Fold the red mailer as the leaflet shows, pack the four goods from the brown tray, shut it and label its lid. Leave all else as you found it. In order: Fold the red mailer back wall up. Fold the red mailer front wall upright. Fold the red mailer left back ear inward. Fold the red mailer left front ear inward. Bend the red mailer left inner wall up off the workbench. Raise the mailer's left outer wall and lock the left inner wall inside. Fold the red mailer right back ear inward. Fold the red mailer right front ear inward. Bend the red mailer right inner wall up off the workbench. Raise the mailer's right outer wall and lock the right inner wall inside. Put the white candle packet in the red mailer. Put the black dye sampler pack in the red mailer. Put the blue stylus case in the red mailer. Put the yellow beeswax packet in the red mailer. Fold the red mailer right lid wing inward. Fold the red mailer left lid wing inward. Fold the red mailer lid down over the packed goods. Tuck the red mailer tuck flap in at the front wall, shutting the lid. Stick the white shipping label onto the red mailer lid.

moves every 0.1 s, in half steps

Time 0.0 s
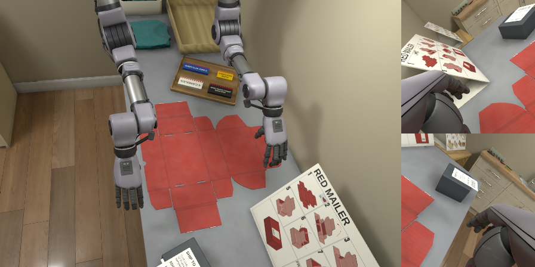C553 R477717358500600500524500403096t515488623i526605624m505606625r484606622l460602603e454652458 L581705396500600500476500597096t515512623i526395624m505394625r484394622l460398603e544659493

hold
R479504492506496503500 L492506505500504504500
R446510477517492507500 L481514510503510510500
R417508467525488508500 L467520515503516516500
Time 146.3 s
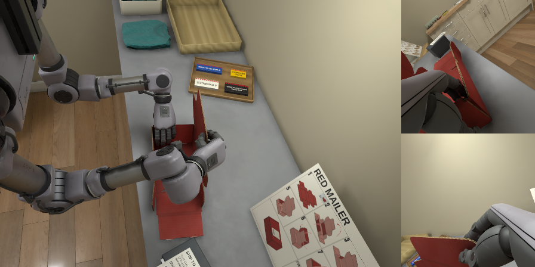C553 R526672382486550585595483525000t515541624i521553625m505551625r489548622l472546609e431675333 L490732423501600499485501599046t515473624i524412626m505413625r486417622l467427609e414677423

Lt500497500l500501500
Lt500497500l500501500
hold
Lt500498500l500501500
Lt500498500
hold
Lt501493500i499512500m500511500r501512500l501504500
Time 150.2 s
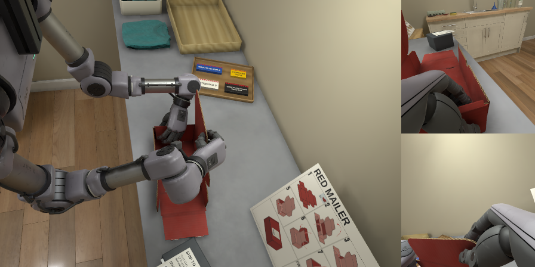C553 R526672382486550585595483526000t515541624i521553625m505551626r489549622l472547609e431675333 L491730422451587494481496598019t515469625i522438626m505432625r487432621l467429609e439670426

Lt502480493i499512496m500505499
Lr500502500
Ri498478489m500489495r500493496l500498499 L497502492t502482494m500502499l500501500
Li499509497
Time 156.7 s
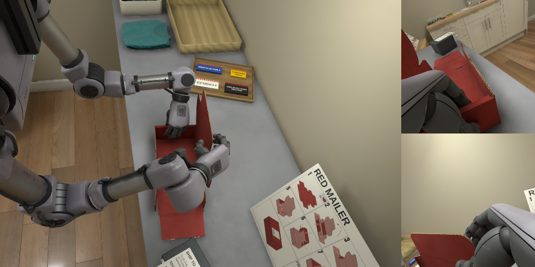C553 R529672377486551585595483526027t515526624i523570625m505568625r488566622l468566609e434676325 L498728424475597496485500599008t515468624i521445626m505444625r488443622l470444609e434672426

R511500447t500489500i501510500m500511500r499511500l498512500 L498500500t500501500i500501499m500505500l501504500
R511504443t500489500i501510500m500511500r499511500l497512500 L498500504t500494499i500503499m500501500r500502499l500501500
R505510439500502500500t500488500i501510500m500511500r499511500l497513500 L495498512t502483495i499508497m500502498r500503499l500502499
R496516436t500488500i501511500m500511500r499512500l498509500 L492496521t503472490i499513495m500505497r500504499l500502499
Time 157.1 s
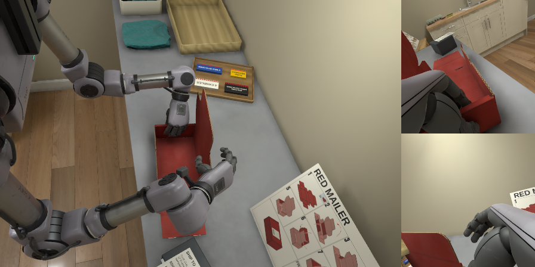C553 R531672365486551585595483525054t515513624i524582625m505582625r486581622l465582610e436676307 L497728425475597496485500599006t515467625i521446625m505445626r488444621l470446610e434672427

R488522435t500488500i501511500m500511500r499511500l499507499 L487498533500502500500t503471488i499516493m500507496r500503499
R484522435t501489500i501511500m500511500r499511500l499507498 L484500544t503472488i499518493m500509496r500503499l500502500
R482522437i501507500l499506498 L481500558i498519492l500501500
R481522441t500496500i500502500 L478502564l500502500
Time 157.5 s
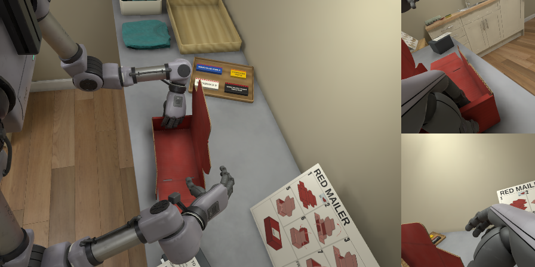C553 R527678349487551585595483525082t515498625i525596625m505595625r485595622l463592608e432672285 L493728436475597496486500599004t515465624i521446626m505446625r489446621l471447609e431672435

R481520443 L478502570500502500500l500502499
R481514445r500501500l500501500 L478500568
R483512447500500502500 L478500568
R484512451498500504500l500502500 L476500568500502500500l499500500
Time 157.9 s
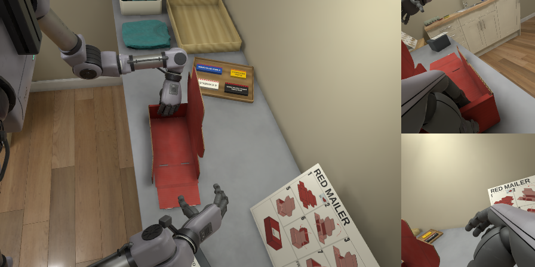C553 R523680338487551585596484525083t515498625i525595625m505596625r485596622l462593607e428663267 L489728449475597496486501599004t515465624i521446626m505446625r489446621l471448609e428671447

R482512453498500504500 L476500570
R482510453499500506500 L478500570502502500500
R480510452497502508500 L478502568
R478510450497502510500 L480500566l499501500
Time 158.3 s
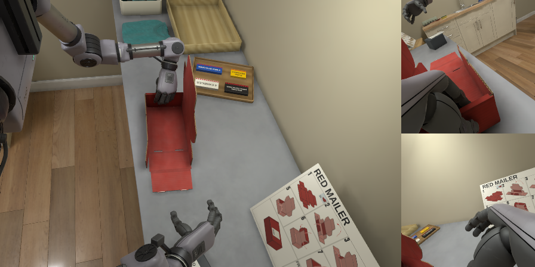C553 R518683327485552584597490524083t515498625i525595625m505596625r485596622l462593608e427651253 L483728466475597497488500599004t515465624i521446626m505446625r489446621l471447609e425668458

R473512446497502514500 L480500564500502500500l499501500
R473512442495502516500 L481500556l499501500
R471510444495502516500 L484502542l499501500
R472508450495502516500 L490504527l499501500
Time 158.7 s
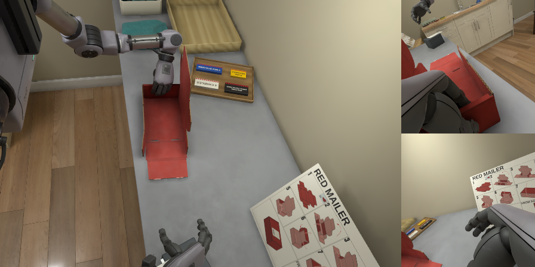C553 R513685316481552583597500523083t515498625i525595625m505596625r485596622l462593608e428632239 L480728476475597496489501599004t515465624i521446626m505446625r489446621l471447609e425664465

R472508452494502519500 L495506514l499501500
R472506454494502521500 L499510506l499502500
R468504457494502521500 L498514500l499502499
R470504460494502519500 L498518500502500500500l499502499
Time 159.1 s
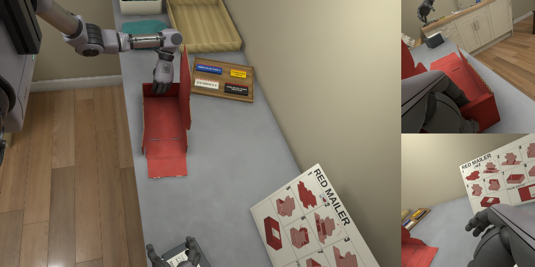C553 R505687305474553581597517520083t515498625i525595625m505596625r485596622l462593608e437610231 L480729478475597497489501599003t516465624i521446626m505446625r489446621l471447609e426663466

R482500477497502512500 L498520500
hold
hold
R500500500
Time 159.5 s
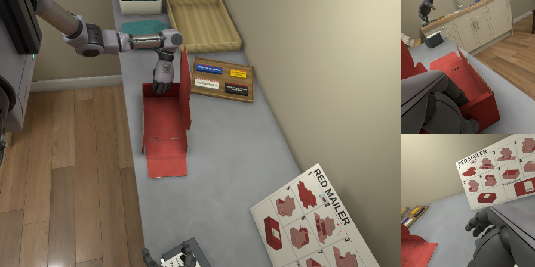C553 R504687303473552581596521519083t515498625i525595625m505596625r485596622l462593608e441602231 L480729478475597497489500599003t516464624i521446626m505446625r489446621l471447609e426664466

hold
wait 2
Rt500499500i500502501m500494499r500499500
Rt500496500i500505501m500473492r502482498l501494502
Rt500493499i500507500m500453470r504454481l507468500
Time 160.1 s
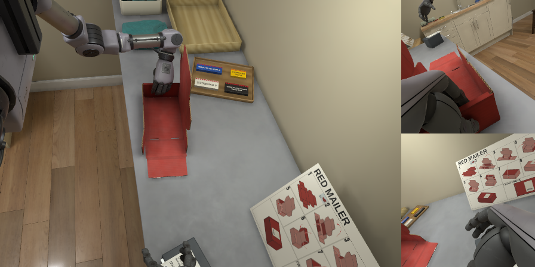C553 R504687303473552581596521519082t515497625i525597626m505592625r485595622l462592608e441603231 L480729478475597497489500599003t516464624i521446626m505446625r489446621l471447609e426664466

Rt501492499i501506499m500458455r504448456l511447479
Rm500477463r502467450l509455453
Rr500489469l503480456
Rm500498493r500498489l500498476
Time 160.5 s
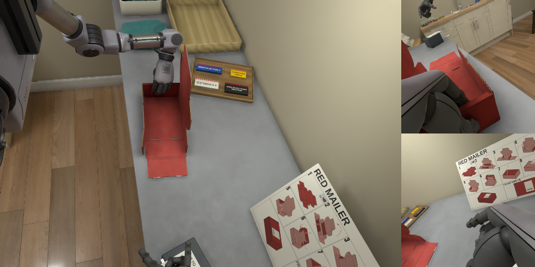C553 R504687303473552581596521519070t515488623i526604625m505544579r489540572l473536568e441603231 L480729478475597497489500599003t516464624i521446626m505446625r489446621l471447609e426664466

Rt500499500m500500495r500500495l500500493
Rl500501496
Rr500501497
hold
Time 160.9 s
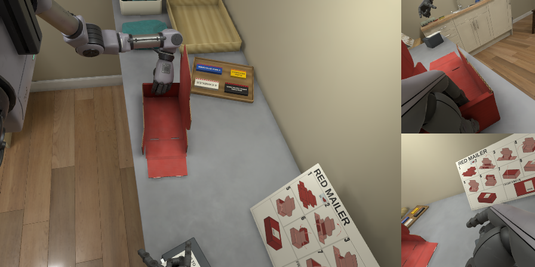C553 R504687303473552581596521519071t515488623i526605625m505544574r489540566l473538560e441603231 L480729478475597497489500599003t516464624i521446626m505446625r489446621l471447609e426664466

L498516496
L499516494 B500502501
L503518492500500500500 B499503502
L505516490 B499504502
L505516486 B499505503
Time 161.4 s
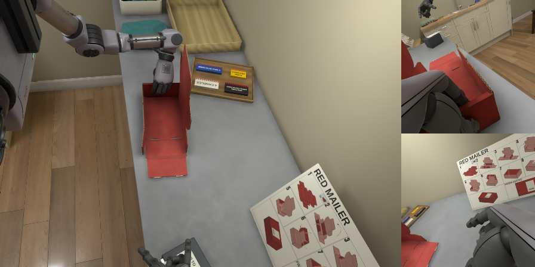C553 R504687304472552581596521519071t515488623i526605625m505544574r489540566l473538560e441603232 L480729478475597497490500599003t516464624i521446626m505446625r489446621l471447609e426664466

L509516483500500500500 B498506503
L510516481 B498507504
L510516477502502500500 B498508505
L514516475 B498509505
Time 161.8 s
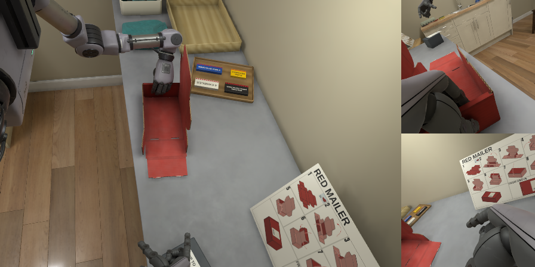C553 R503687308472552580596521520071t515488623i526605625m505544574r489540566l473538560e442603235 L480729478475597497489500599003t516464624i521446626m505446625r489446621l471447609e425665466

L514518475 B498510505
L515516471500500500500 B497510506
L517516468500502500500 B497511507
L519518466 B497512507
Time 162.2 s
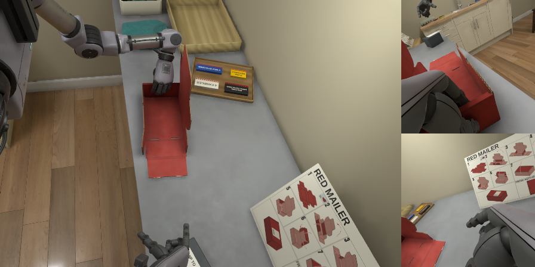C553 R502687314470552580595521522071t515488623i526605625m505544574r489540566l473538560e442603240 L480729478476597498489500599003t516464624i521446626m505446625r489446621l471447609e425666466

L521516464500502502500 B497513507
L521516464500502500500 B496514507
L523516462500502500500 B496514508
L523516460500502500500 B496514509
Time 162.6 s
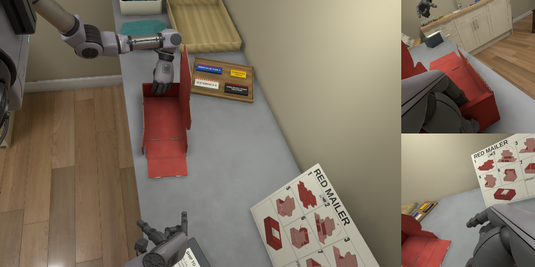C553 R500687322468552579595521525071t515488623i526605625m505544574r489540566l473538560e442603247 L480729478475597497489500599003t516464624i521446626m505446625r489446621l471447609e424666467

L524516458500502500500 B496515509
L524516458500504500500 B496516509
L524516458 B496516509
L526516456500502500500 B496516509
